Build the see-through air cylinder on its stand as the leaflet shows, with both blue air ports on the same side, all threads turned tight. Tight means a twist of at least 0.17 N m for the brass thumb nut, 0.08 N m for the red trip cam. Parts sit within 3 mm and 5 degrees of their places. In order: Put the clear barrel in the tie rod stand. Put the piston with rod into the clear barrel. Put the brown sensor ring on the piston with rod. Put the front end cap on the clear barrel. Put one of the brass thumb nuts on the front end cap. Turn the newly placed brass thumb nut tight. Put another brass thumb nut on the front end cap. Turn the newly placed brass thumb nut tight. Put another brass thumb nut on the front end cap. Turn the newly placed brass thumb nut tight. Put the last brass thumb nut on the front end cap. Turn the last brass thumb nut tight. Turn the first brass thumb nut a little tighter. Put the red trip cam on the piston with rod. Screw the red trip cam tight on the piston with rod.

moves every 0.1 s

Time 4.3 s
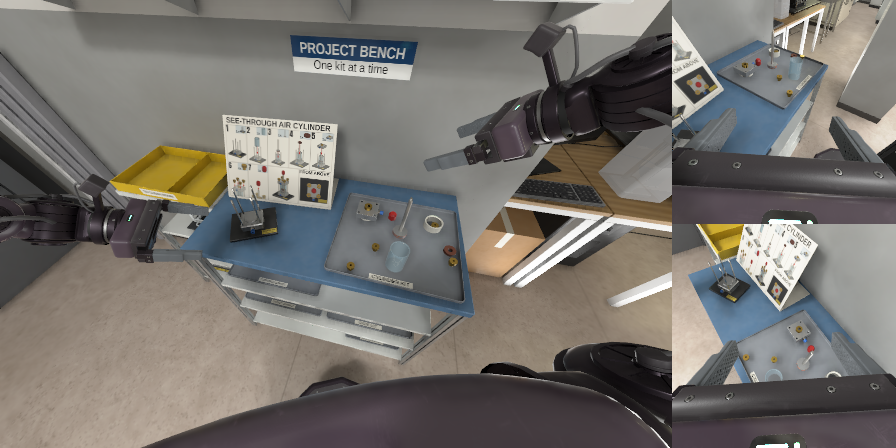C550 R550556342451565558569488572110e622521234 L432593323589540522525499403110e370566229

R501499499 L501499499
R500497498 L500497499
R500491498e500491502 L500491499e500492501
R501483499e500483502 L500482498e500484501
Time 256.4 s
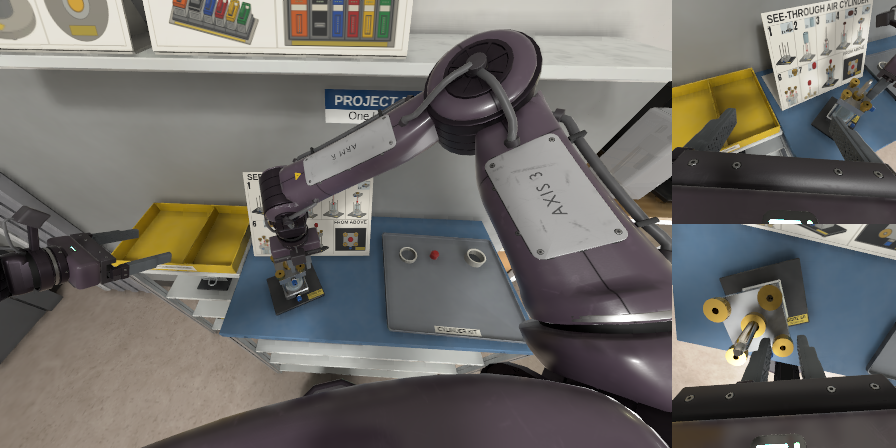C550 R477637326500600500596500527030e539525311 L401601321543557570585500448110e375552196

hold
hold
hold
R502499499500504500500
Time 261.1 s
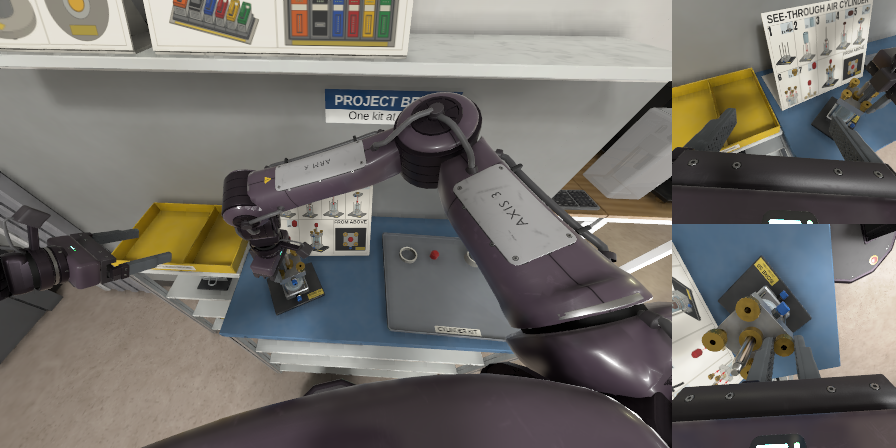C550 R464636320500600500478500402023e533539314 L402601321543557570585500448110e375552196

R501499500500544500500e499512502
R501499500500553500500e497505500
R502499500500551500500
R502499499501532500500e499503500
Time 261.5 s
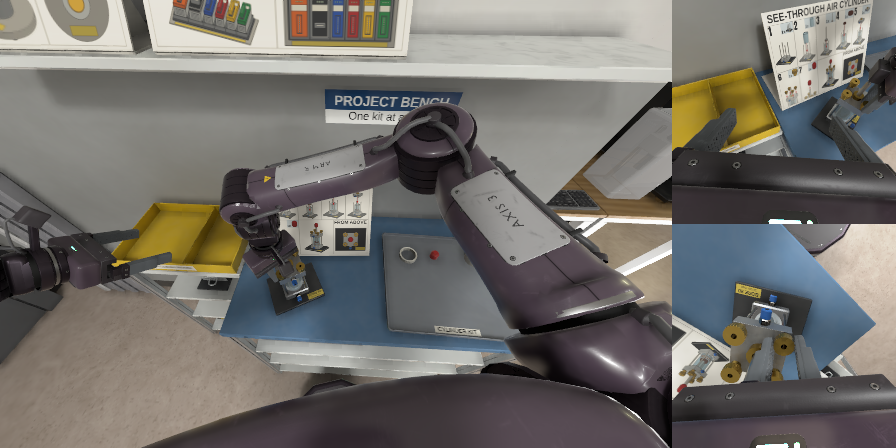C550 R464637320500600500420500441023e534542315 L402601321543557570585500448110e375552196

R502500499500511500500
hold
R502500499500501500500
R502500499500501500510
R502500499500501500507
hold
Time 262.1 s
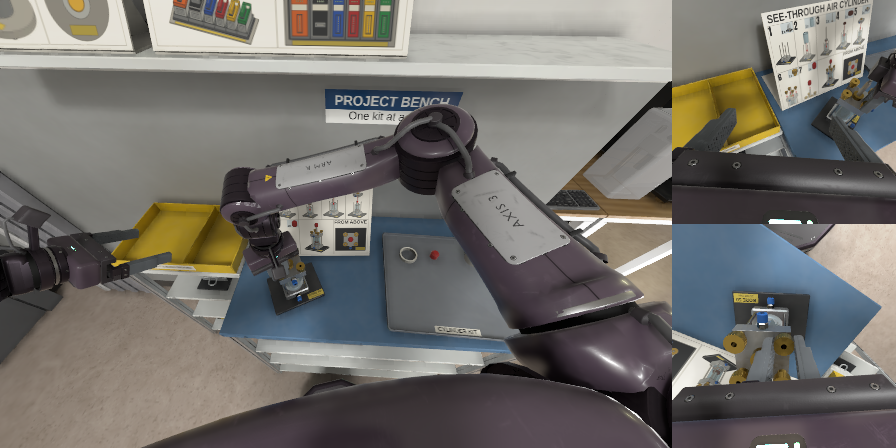C550 R464636320500600500414500448023e534542315 L402601321543557570585500448110e375552196

hold
hold
hold
R501499499500496500500
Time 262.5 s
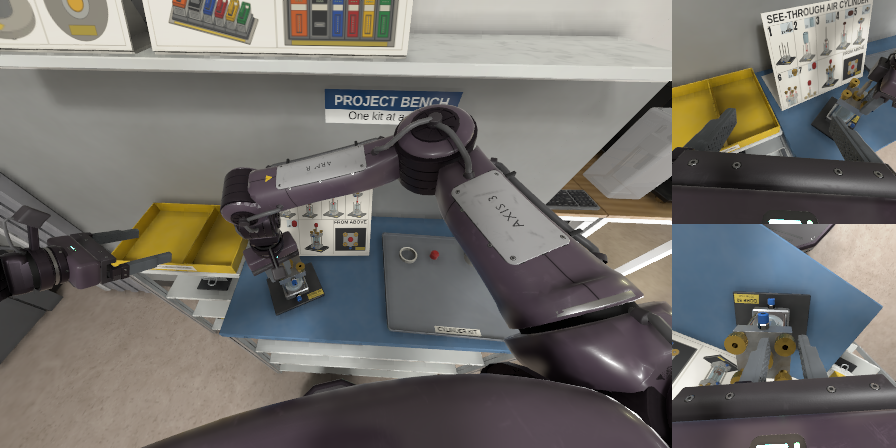C550 R464637320500600500414500449033e534542315 L402601321543557570585500448110e375552196

R501499499500477500500
R501499499500457501500
R501499499500449500500e494485495
R501499499500448500500
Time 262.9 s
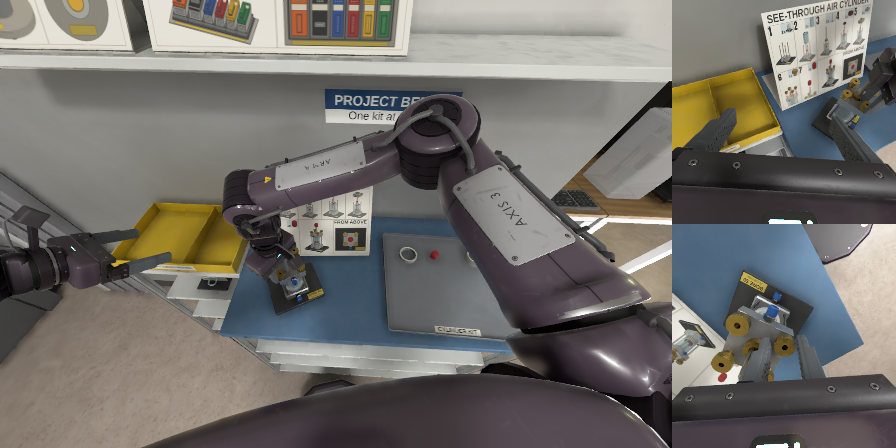C550 R464637320500600500453500412030e532538314 L402601321543557570585500448110e375552196

R501499499500447500500
R502499499500446500500e493484493
R502499499500447500500
R502499499500447500500
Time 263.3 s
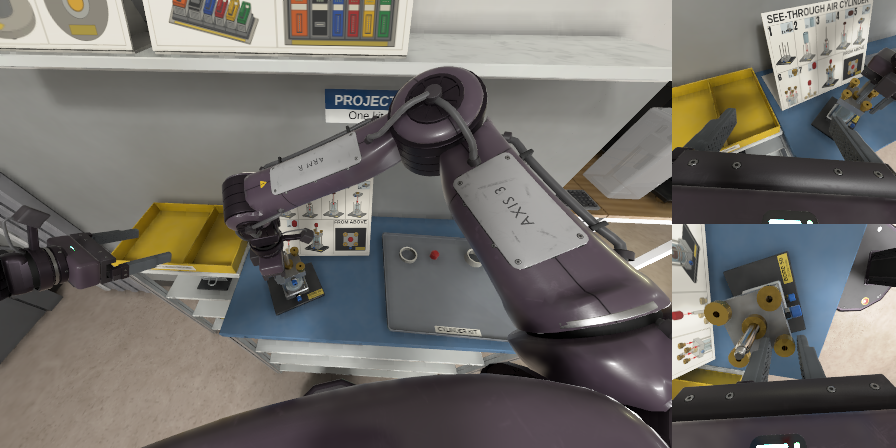C550 R464636320501600500532500405030e530531311 L402601321543557570585500448110e375552196

R501499499500447500500e491484491
R501499499500447500500
R502499500500447500500e496495496
R502500499499447500500e499502500
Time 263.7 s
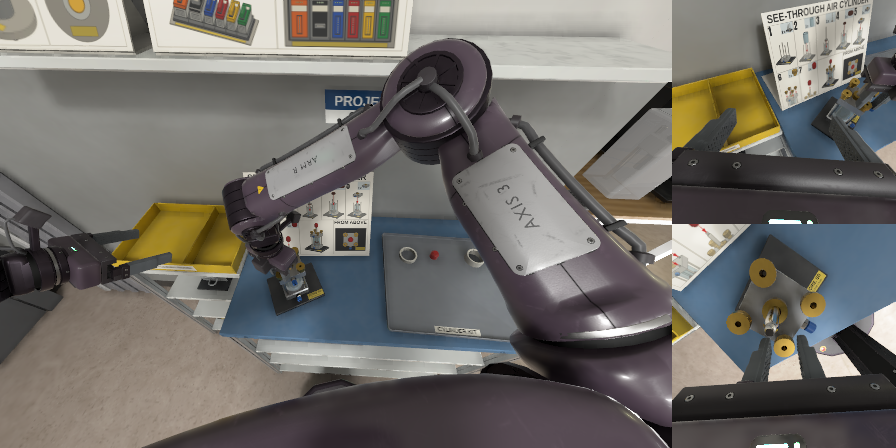C550 R464637321501600500591500458030e527526308 L402601321543557570585500448110e375552196

R501500499499447500500e499503501
R501499499500447501500e499503501
R501499499500447501500e499501500
R501499499500446500500e496500498
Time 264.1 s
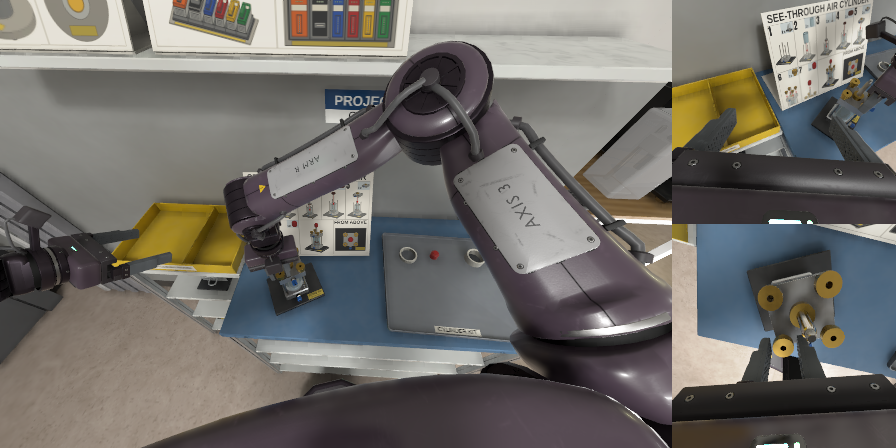C550 R464637320500600500593500537030e528526308 L402601321543557570585500448110e375552196

R501499499500447500500e497502499
R502498499500451500500e499502500
R503492499500469500500e503501502
R504487500500490501500
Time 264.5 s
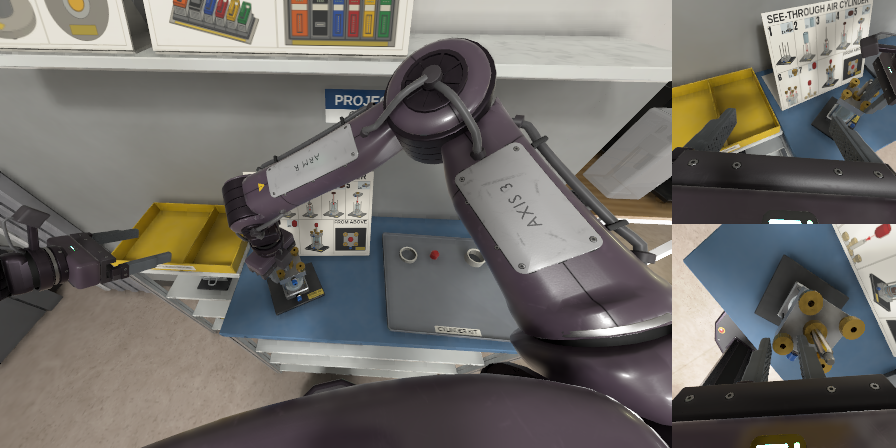C550 R464635320500600500550500587030e529526308 L402601321543557570585500448110e375552196

R512490502501502502500
R522494505502506503500
R535496508503509504500
R544497511504511505500
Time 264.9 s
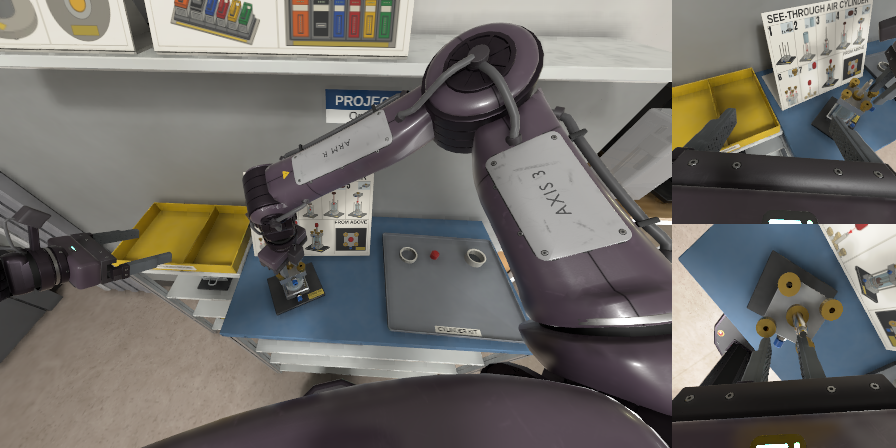C550 R473632323496600503556500583030e541523311 L402601321543557570585500448110e375552196

R548499512504513505500
R549501512504513505520
R549503512505513505500e549499498
R548506511506513505500e549503496
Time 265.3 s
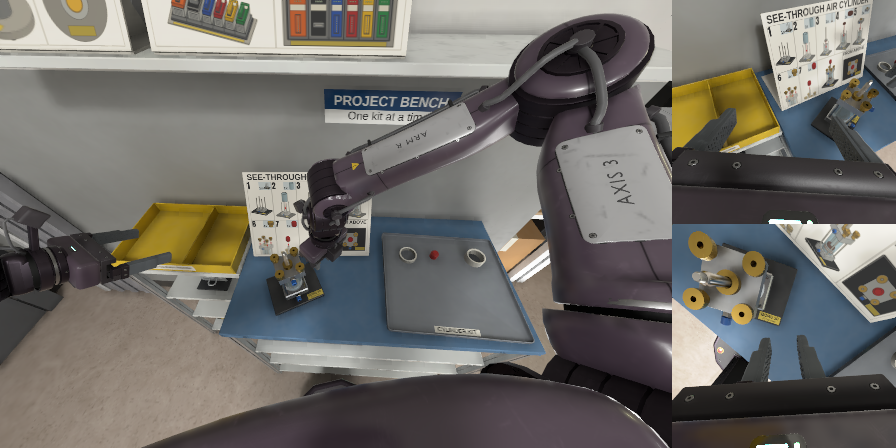C550 R494633328490599511571499571030e563522311 L401601321543557570585500448110e374552196

R548509511506513505500e554518497
R549511512505513505500e560530494
R549513512506513505500e560538488
R549513512506513504500e558539481
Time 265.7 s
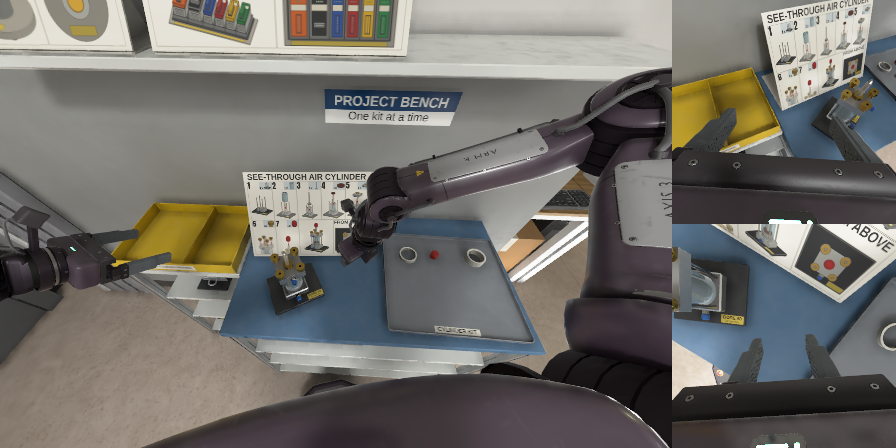C550 R515637333485596523584500555050e589533308 L401601321543557570585500448110e374552196

R548513512506513503500e551536476
R549513512507513503500e545530471
R549513512508513503500e541526467
R548513512508513503500e536521464
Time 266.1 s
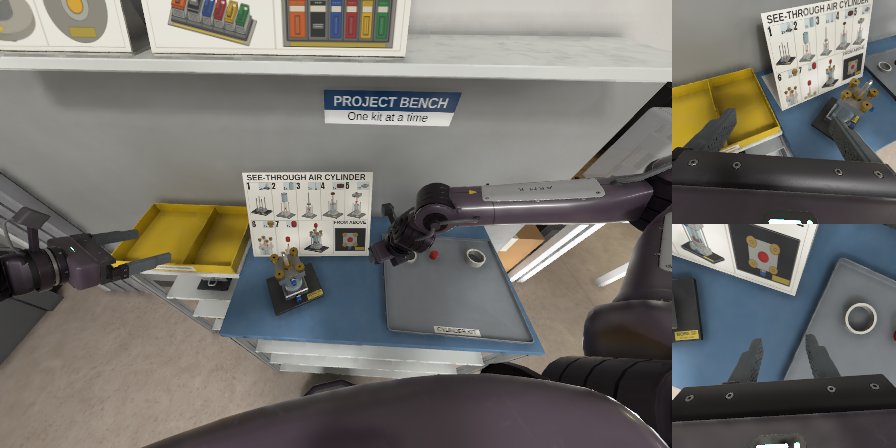C550 R536644339487593535593499537050e610547294 L401601321543557570585500448110e374552196

R549513512507513502500e530517464
R549513512507514502500e525515464
R549514512508514502500e522514464
R550514512508513502500e516509467
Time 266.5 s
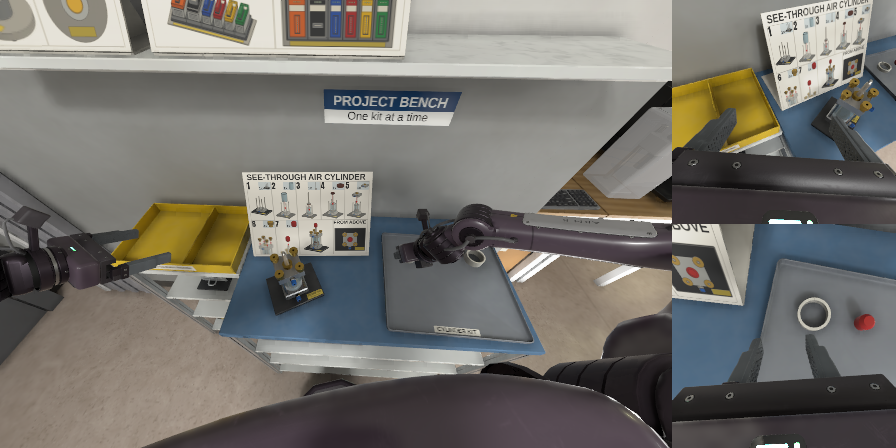C550 R558650345493588547599499517050e622554277 L401601321543557570585500448110e374552196

R549513513508513501500
R548512513508514500500
R546512511508513500500
R542511510507511500500
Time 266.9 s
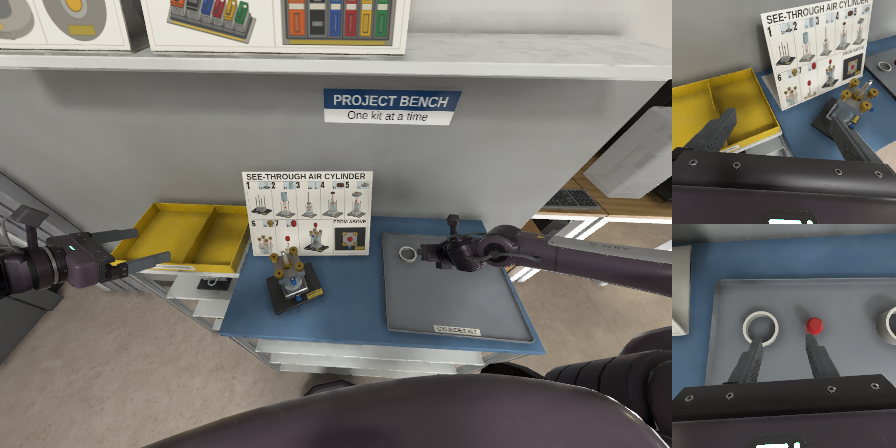C550 R579655350503582558600499496050e626555267 L401601321543557570585500448110e374552196

R532508507505509500500
R521505504504506501500
R510502502
hold
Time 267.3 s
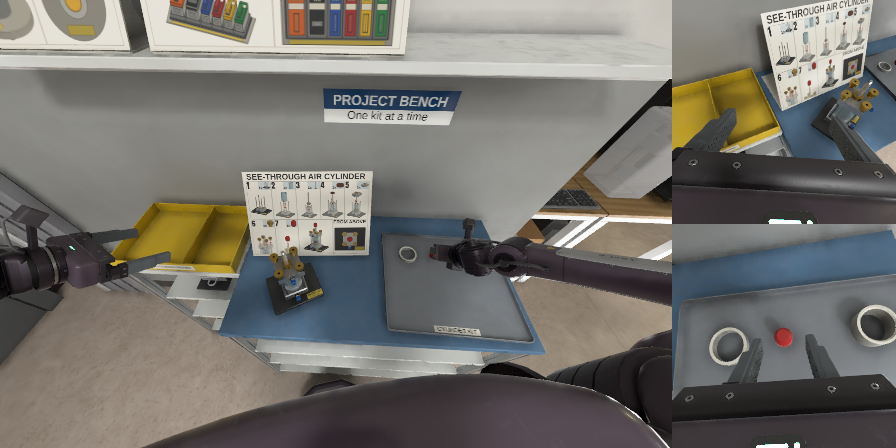C550 R589658353508578562599500487050e626556265 L401601321543557570585500448110e374552196

R500499499
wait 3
R499499499
hold
R499500499
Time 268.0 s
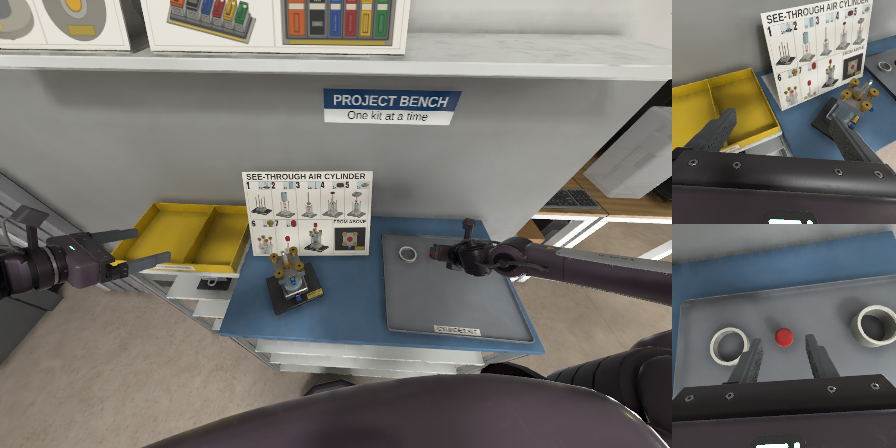C550 R589658353508578562599500487050e626556265 L401601321543557570585500448110e374552196

hold
hold
R500499499
R500502502
R501508507
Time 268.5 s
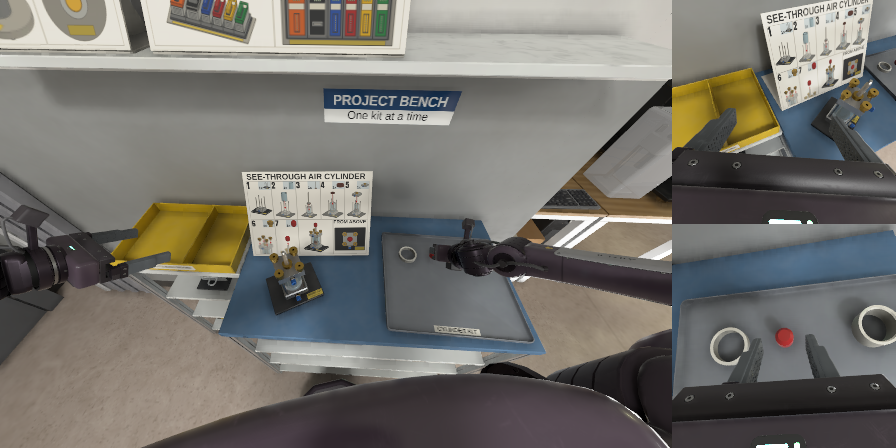C550 R589659353508578562599500487050e626556266 L401601321543557570585500448110e374552196

R501513510
R501516511
R501517509e492508516
R501517505e494510511
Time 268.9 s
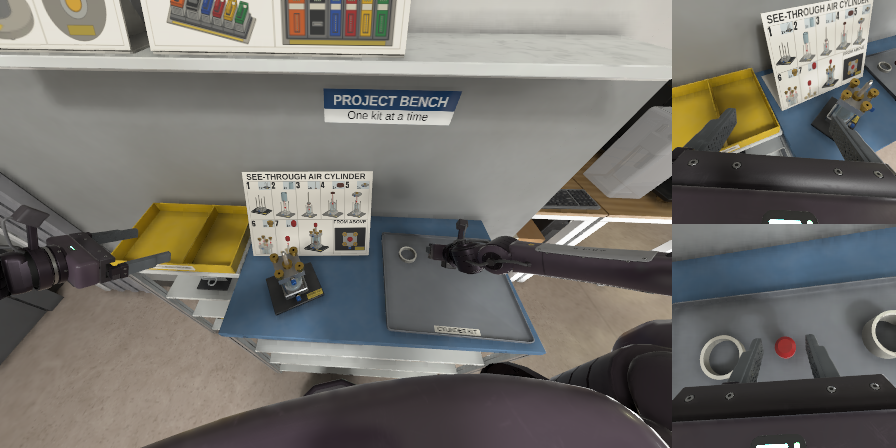C550 R589666358508578562599500487050e623558273 L401601321543558570585500448110e374552196

R502515502
R501512502
R500509501
R500504500
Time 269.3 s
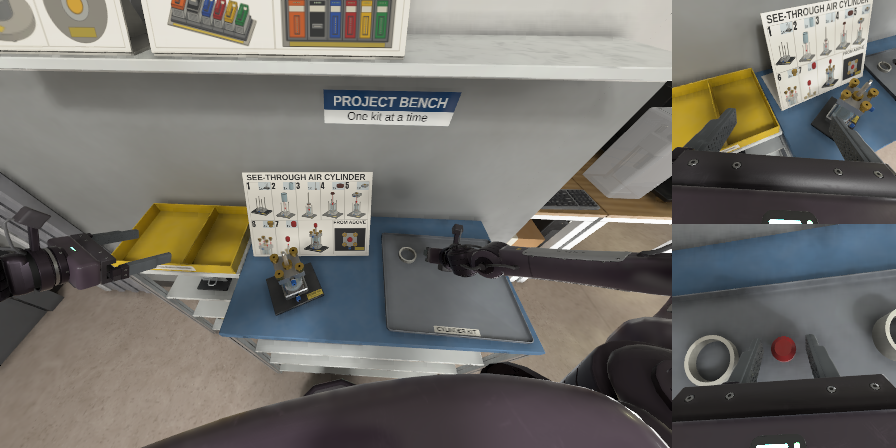C550 R589672359508578562599500487050e621562277 L401601321543558570585500448110e374552196

hold
hold
R500499499500500500460
R500499499500500500460
R500499499500500500460
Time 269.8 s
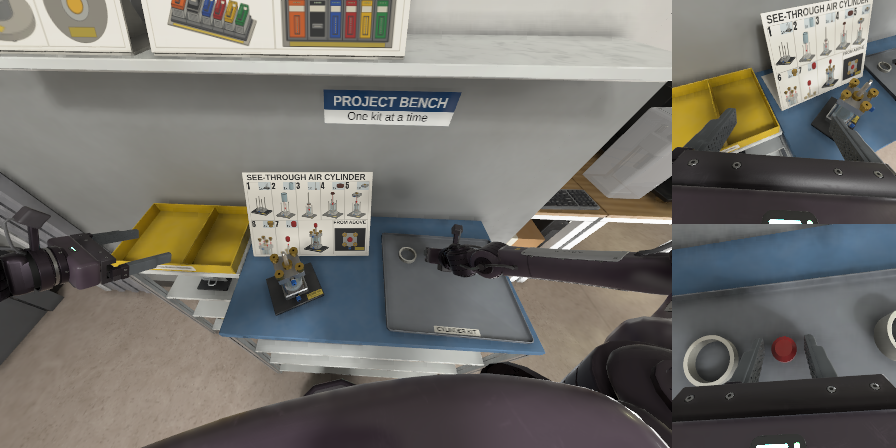C550 R589672359508578562599500487039e621562277 L401601321543557570585500448110e374552196

R500499499500500500460
R500499499500500500468
hold
hold
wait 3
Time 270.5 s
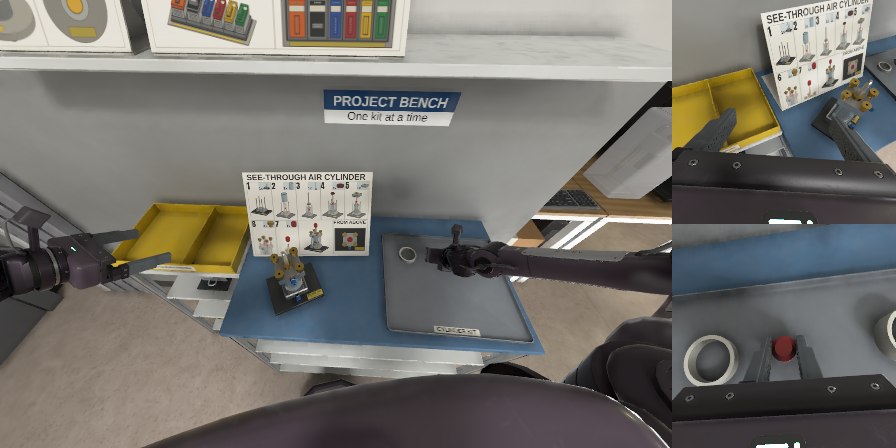C550 R589672359508578562599500487027e621562277 L401601321543557570585500448110e374552196

R500491499 L506502498502502498460
R498481499 L512505497504504496460
R489477496500497500500 L519509495506507494460
R478478494500494500500 L526512494508509492500
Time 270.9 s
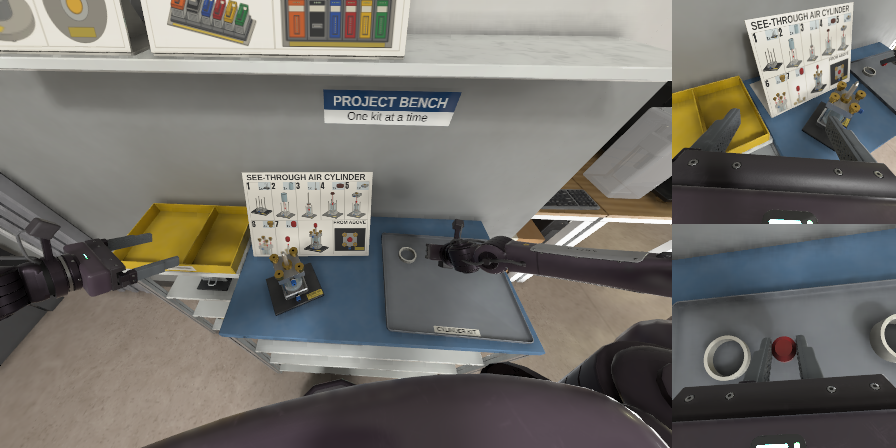C550 R586665358506578562600500490027e623560274 L407604320552549570581498441093e374552196

R467477492501492500500 L529513494509510491460
R458476490500489500500 L530514494509511491460
R455476488500488499500 L530514493510511491473
R454476488500488500500 L530514493510511490500
